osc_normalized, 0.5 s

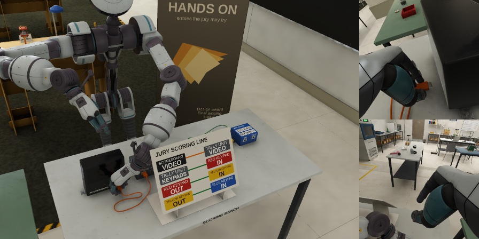R 758 -282 451, 18 45 -87, 98 -13 14, 11, tips 22 36 153, 23 81 155, 8 54 93. L 736 -232 53, -22 0 -98, -20 98 4, 13, tips 22 -40 153, 29 -75 155, 6 -72 154. Base. Camera 1810 -552 1268, -70 41 -58, 47 88 6

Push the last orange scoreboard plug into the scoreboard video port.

[0.000, 0.000, 0.000, 0.000, 0.000, 0.000, 0.81, 0.000, 0.000, 0.000, 0.000, 0.000, 0.000, 0.000, 0.000, 0.000, -0.091, 0.008, -0.015, -0.049, 0.007, -0.038, 0.99, 0.000, 0.000, 0.000, 0.000, 0.000, 0.000, 0.000, 0.000, 0.000, 0.000, 0.000, 0.000]
